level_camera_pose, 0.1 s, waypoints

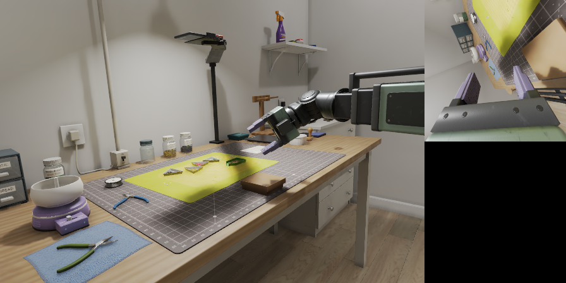R 127 140 752, -86 50 0, 50 86 0, 66. Base. Camera 293, -1 18 98, 100 6 0
R532535438414550500550586500066 B500500500

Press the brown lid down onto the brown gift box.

done
